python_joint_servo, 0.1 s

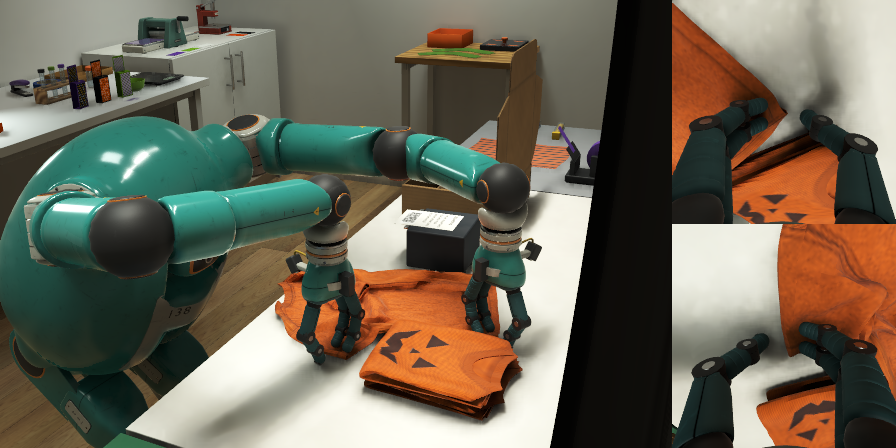R joints 135 61 -89 114 104 -81 3, 466 -89 798, 0 0 -100, 22 97 0, 31, tips 0 -25 146, 12 24 147, -12 24 147. L joints 126 33 -73 46 -89 96 13, 671 60 798, 0 1 -100, 88 -48 -1, 34, tips 0 26 146, 12 -25 146, -12 -25 147. Torso joints 277. Base. Camera 986 -956 1408, -46 80 -38, 87 49 -3
right.servo_j([2.351, 1.068, -1.556, 1.983, 1.814, -1.408, 0.044])
right.gripper.move(0.031)
right.move_thumb(0.000, -0.025, 0.146)
right.move_index(0.012, 0.024, 0.147)
right.move_middle(-0.012, 0.024, 0.147)
left.servo_j([2.195, 0.568, -1.279, 0.806, -1.561, 1.670, 0.226])
left.gripper.move(0.034)
left.move_thumb(0.000, 0.026, 0.146)
left.move_index(0.012, -0.025, 0.146)
left.move_middle(-0.012, -0.025, 0.147)
torso.move(0.277)
base.move(0.000, 0.000, 0.000)

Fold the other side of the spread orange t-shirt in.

right.servo_j([2.350, 1.063, -1.556, 1.979, 1.814, -1.409, 0.045])
right.gripper.move(0.028)
right.move_thumb(0.000, -0.021, 0.145)
right.move_index(0.012, 0.022, 0.146)
right.move_middle(-0.012, 0.021, 0.146)
left.servo_j([2.193, 0.572, -1.279, 0.813, -1.561, 1.669, 0.228])
left.gripper.move(0.031)
left.move_thumb(0.000, 0.022, 0.145)
left.move_index(0.012, -0.023, 0.146)
left.move_middle(-0.012, -0.023, 0.146)
